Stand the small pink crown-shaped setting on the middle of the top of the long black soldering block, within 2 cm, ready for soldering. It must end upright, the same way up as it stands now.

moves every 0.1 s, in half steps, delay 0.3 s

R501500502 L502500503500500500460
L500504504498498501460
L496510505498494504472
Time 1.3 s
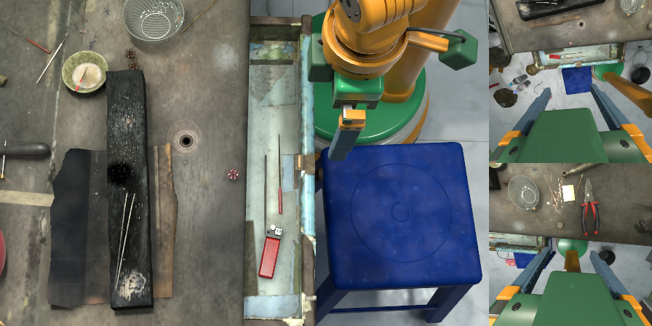C572 R501692423500600500501500600080e499645473 L528670322501600500502500600080e510621369

L488524510497486507500
R504500502 L481538515496480512500
L474548519493474514500
L471556521492470517500
L470562524493466519500
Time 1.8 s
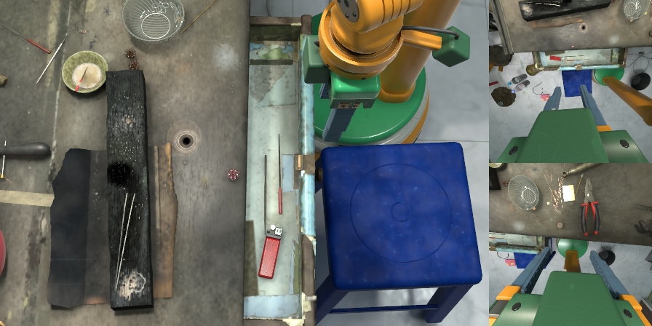C572 R501692423500600501501499600080e499645473 L526674323498600498495502600038e509622370

L467562523493466519500
L467562523493466519500
L469562522493466519500
L470564519493464519500
L469564518493466519500
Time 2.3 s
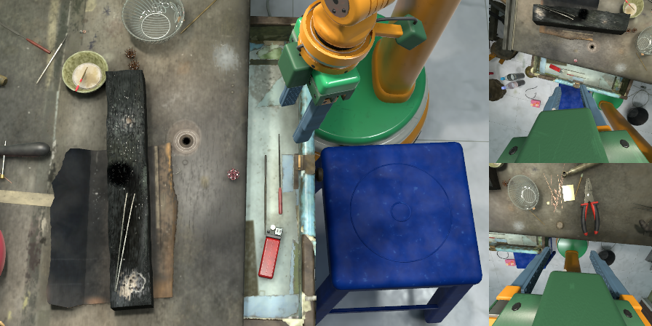C572 R501692423500600501501499600080e499645473 L518690328485598487466507594038e502630378

L468564513493466519500
L470564509493466519500
L473562506493468519500
L475556502495470518500
L479548497495476515500
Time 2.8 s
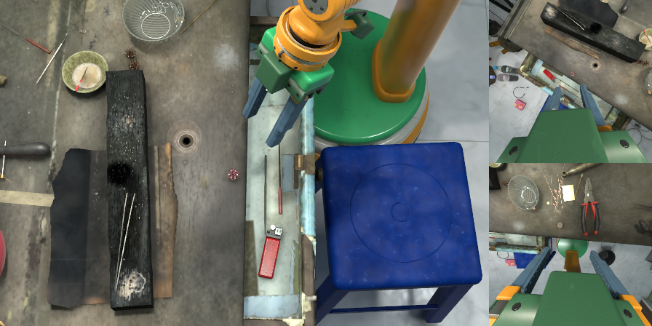C572 R501692423500600501501499600080e499645472 L510707331475593473438506578038e498640389

L484540494496480512500
L488530493497484509500
L491518494497490507500
L495510496498494504500
L499504498
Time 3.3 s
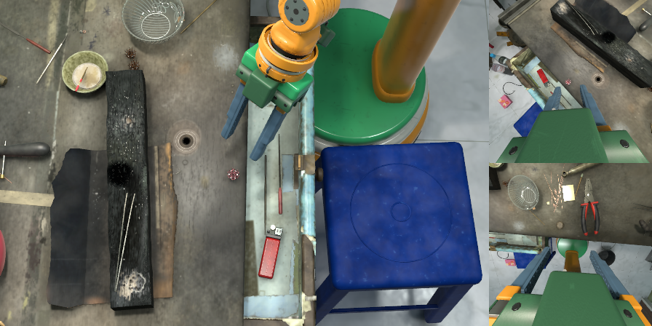C572 R501692423500600501501499600080e499645472 L504721330472588461421501561038e497650395

hold
L501500502
hold
hold
hold
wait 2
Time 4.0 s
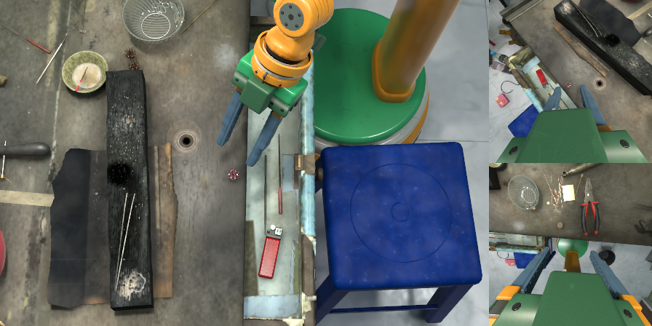C572 R501692423500600501501499600080e499645472 L503723329471587459418500558038e497653395

L504498502
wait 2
L503500501
L500512496
L498524489
L497536485
L496540483
L495536484
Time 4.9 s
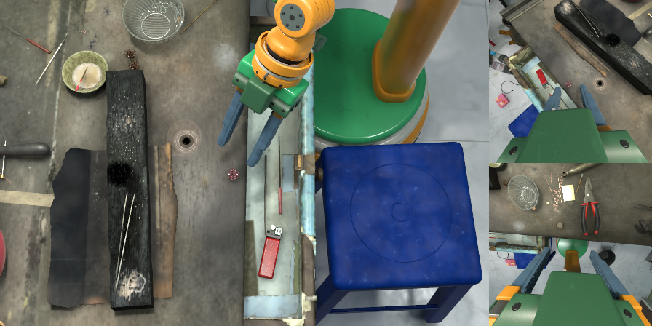C572 R501692423500600501501499600080e499645472 L503724329471587459418500558038e497653395

L497528488
L498516494499498503500
L502506499
L501502502500500500500
hold
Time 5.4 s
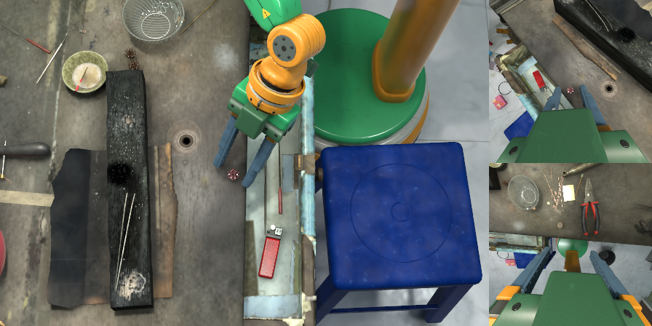C572 R501692423500600500501500600080e499645473 L502732325471587459418500558038e497660390

hold
L503498501
L503498501500500500496
hold
L501498502500500500496
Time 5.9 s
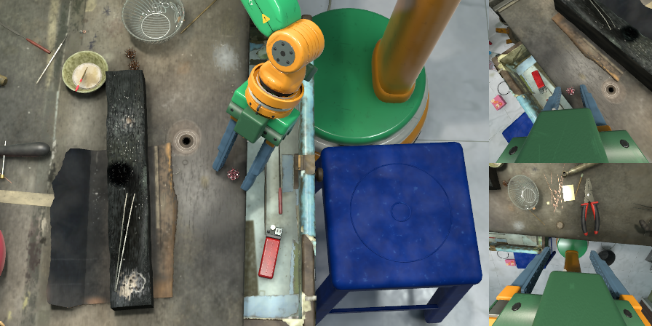C572 R501692423500600501501499600080e499645472 L502734324471587459418500558038e498661390

hold
L501498502498500501496
hold
L504500502500500500496
hold
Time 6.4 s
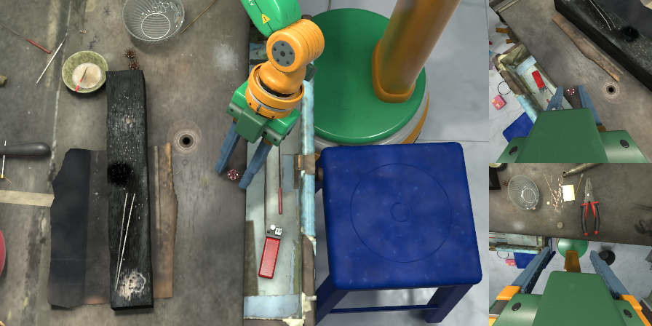C572 R501692423500600501501499600080e499645472 L502734324471587459418500558030e497661390

L501500502500500500496
hold
L501498502500500500496
hold
hold
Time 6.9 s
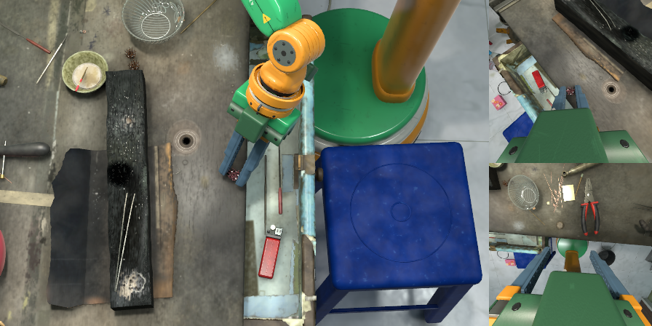C572 R501692423500600501501499600080e499645472 L502734324471587459418500558018e498661390

L503488501
L503474501500500500496
L501454502
L496440500
L477434498
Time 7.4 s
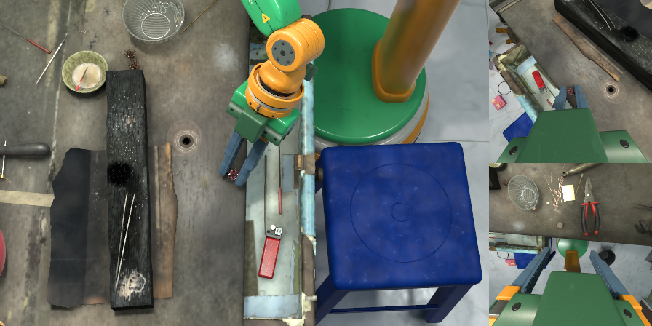C572 R501692423500600501501499600080e499645472 L502734324471587459418500558016e497661390

L456440495
L436462493
L423484490
L418496491
L419500492
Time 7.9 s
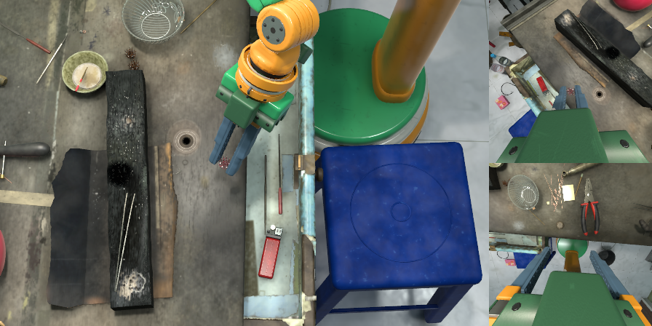C572 R501692423500600501501499600080e499645472 L497719323472587460418500557016e497649392

L427502494
L440502496
L456500498
L470500498
L484500501
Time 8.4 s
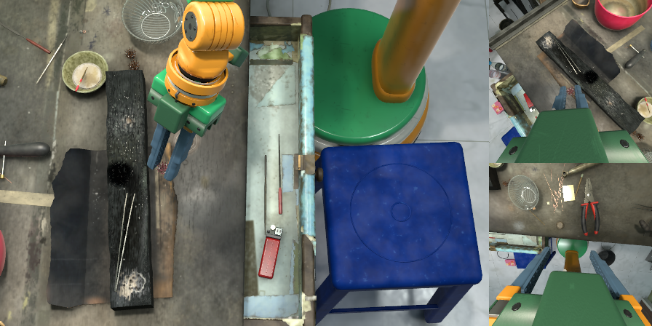C572 R501692423500600501501499600080e499645472 L477718320472587459418500557016e497646392

L494500502
hold
hold
hold
L499506503
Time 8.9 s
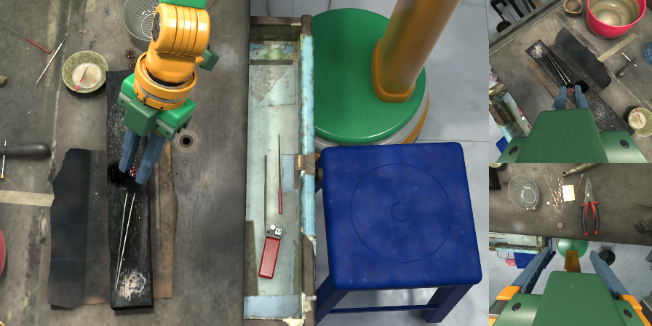C572 R501692423500600501501499600080e499645473 L469718319471586459418500558016e497647391

L497514502
L495520503
L495522503500500500500
L495522503
L495518503
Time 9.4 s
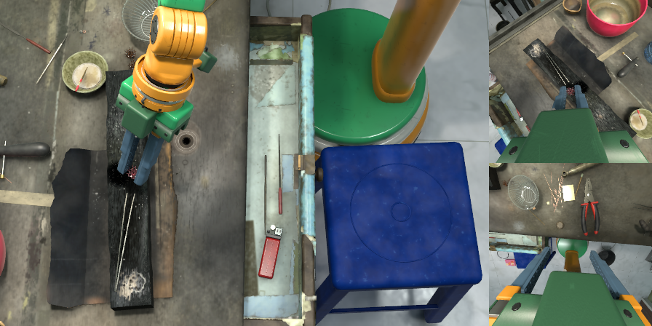C572 R501692423500600501501499600080e499645472 L469720319471586459418500558016e497648390

L498512504500500500500
hold
hold
hold
L501502502502500499514
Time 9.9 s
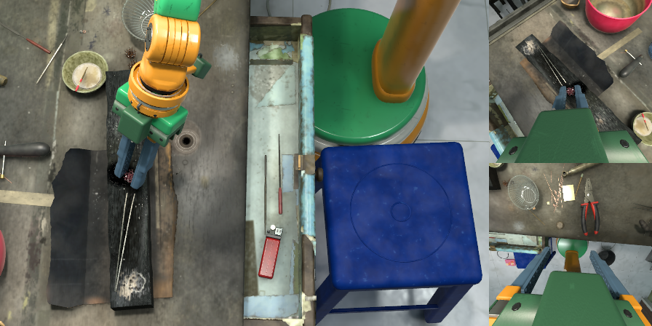C572 R501692423500600500501500600080e499645472 L467725320471586459418500557016e497652390

hold
L501502502500500500500
hold
L504496502
L506488506
L508478509
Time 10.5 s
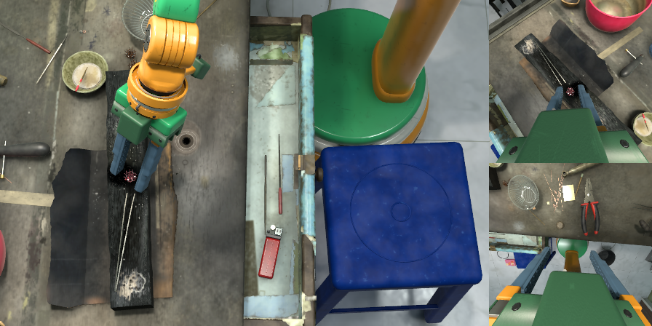C572 R501693423500600501501499600080e499645472 L467726320472587459418500557030e497652389

L512464516
L516450521
L520440523
L521436525
L521436525
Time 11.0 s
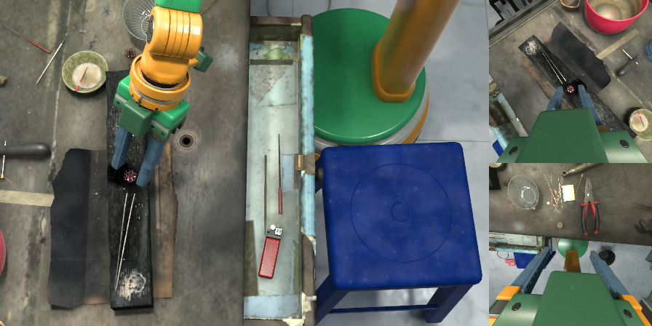C572 R501692423500600501501499600080e499645472 L468721321471587459418500557030e497649392

L520438523
L515450519
L511466514e509476511
L506482506
L504494502
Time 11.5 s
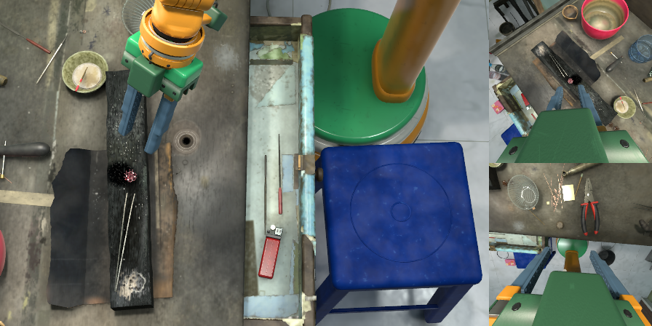C572 R501692423500600501501499600080e499645472 L472707327471587459418500557030e499638400

hold
hold
hold
hold
hold
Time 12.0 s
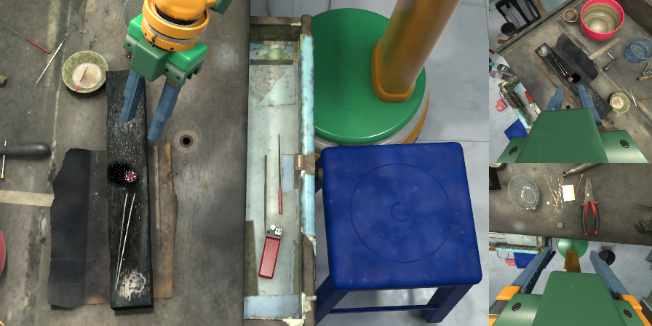C572 R501692423500600501501499600080e499645472 L473701329471587459418500557030e501635402

hold
hold
hold
hold
hold
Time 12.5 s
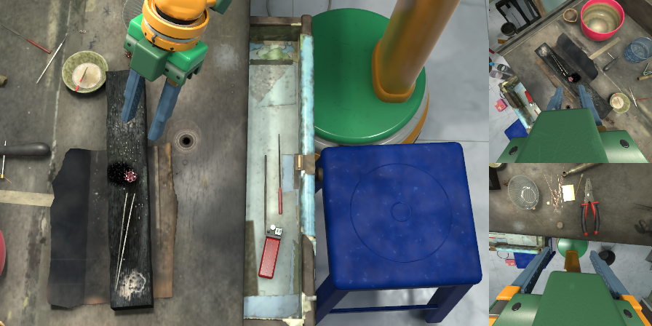C572 R501692423500600501501499600080e499645472 L473701329471587459418500557030e501635402

done
